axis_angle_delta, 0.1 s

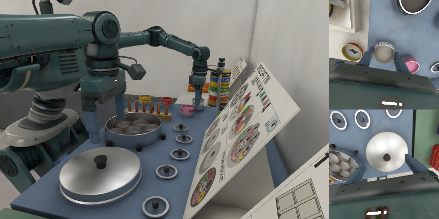R 349 -233 152, -1 1 -100, 0 -100 -1, 110. L 494 321 45, 1 0 -100, -1 -100 0, 56. Base. Camera 587 -635 365, -24 90 -36, 97 26 0

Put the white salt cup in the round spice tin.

right position: 0.0 -3.8 -2.5; rotation: -0.98 -0.06 -0.21 0.3
left position: -0.5 -0.8 3.0; rotation: -0.69 -0.49 0.53 0.1; gripper: 4.7
base: 0.0 0.0 0.0
